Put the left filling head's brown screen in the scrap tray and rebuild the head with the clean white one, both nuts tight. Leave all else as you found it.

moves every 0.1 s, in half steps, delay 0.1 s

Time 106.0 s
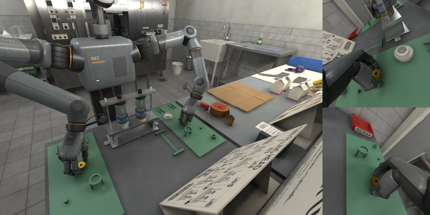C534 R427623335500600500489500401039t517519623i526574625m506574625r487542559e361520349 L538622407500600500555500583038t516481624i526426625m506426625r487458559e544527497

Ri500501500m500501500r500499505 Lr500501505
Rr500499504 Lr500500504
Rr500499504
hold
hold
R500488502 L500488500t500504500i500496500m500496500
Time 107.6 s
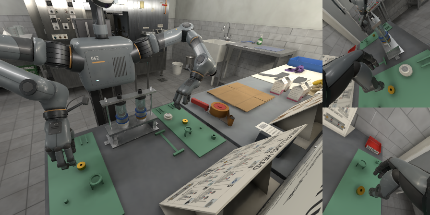C534 R426603329500600500537500407042t516518623i526576625m506576624r487540567e336519366 L530591405501600500576500565049t516486624i527420625m506420625r487460566e541522501

R500478488500474500500 L462400487500538502500
R501490496500488500500 L454408486500544500500
L444420486502550500500
R498502500 L435442487502556502500e507470436
R498502498500500500500 L427464485500560502500
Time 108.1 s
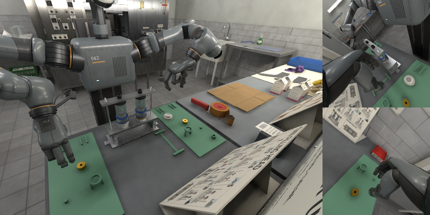C534 R426598327500600500555500417042t516518623i526576625m506576624r487540567e331521371 L518565402501600500596499529049t516486624i527420625m506420625r487460566e543517491

L426482483500560500500
L424492485500562500500
L424496485500562500500
L424498485500560500500
L422500482500560502500
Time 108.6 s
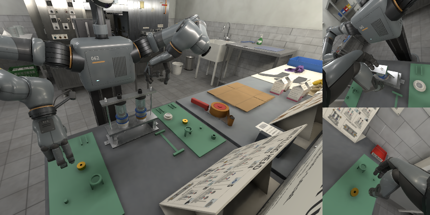C534 R426598326500600500555500417042t516518623i526576625m506576624r487540567e331521371 L498560398501600500596499472049t516486624i527420625m506420625r487460566e543511470

L419502478502560502500e471484399
L416506469500560500500
L417510465500556500500
L432516470500544500500
L453520478500530500500
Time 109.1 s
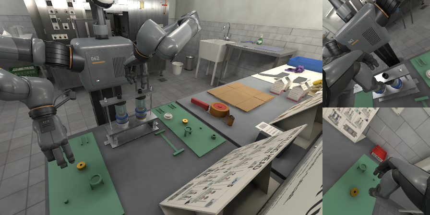C534 R426598326500600500555500417042t516518623i526576625m506576624r487540567e331522371 L476561391500600500567500426049t516486624i527420625m506420625r487460566e534508443

L477522490498514500500
R504498503 L496522499498504502500
L502516502
hold
hold
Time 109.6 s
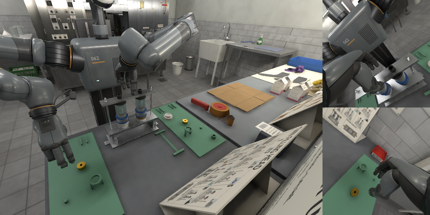C534 R426598326500600500555500417042t516518623i526576625m506576624r487540567e331521371 L469566389500600500556500417049t516486624i527420625m506420625r487460566e530510434

R498500500
hold
hold
L500508498
L501516494500502500500
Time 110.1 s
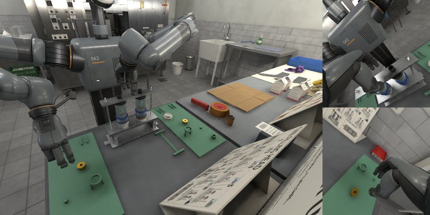C534 R426598326500600500555500417042t516518623i526576625m506576624r487540567e331521371 L469566389500600500556500417049t516486624i527420625m506420625r487460566e530510434

L501524494
L500528498t500496500i500503500m500503500
L500526500t500494500i500505500m500506500
R500500502 L500520500
L500510500t500495500i500505500m500506500
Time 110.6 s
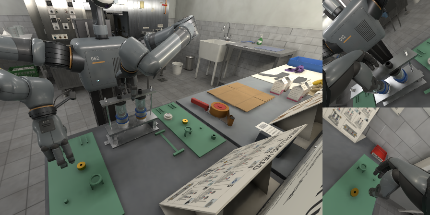C534 R426598326500600500555500417042t516518623i526576625m506576624r487540567e331521371 L469572388500600500555500416044t516483624i526423625m506422625r487460566e530512432

Lt500496500i500505500m500506500
Li500505500m500506500
L500500502t500496500i500505500m500501500
Lt501497500i500502500m500503499
Lt501488498i500505499m500506498r500500498
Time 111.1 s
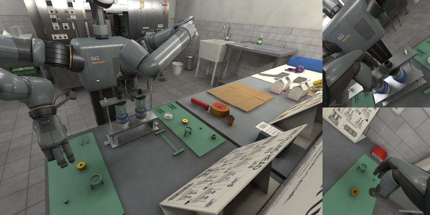C534 R426598327500600500555500417042t516518623i526576625m506576624r487540567e331522371 L469574388500600500555500416033t516479624i526429625m506429625r487460566e530513432

Lt502480495i499509498m500510496r500500497
Lt502478494i499510497m500511496
Lt502477494i499512497m500513496r500500497
Lr500500497
hold
Lr500500497
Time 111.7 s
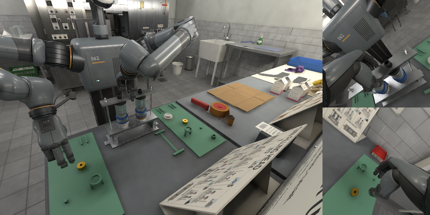C534 R426598326500600500555500417042t516518623i526576625m506576624r487540567e331522371 L469574388500600500555500416030t516477624i526430625m506430625r487460562e530513432

hold
hold
L500490500r500499498
L500478500
L500468500
L500460500r500499499e493478505
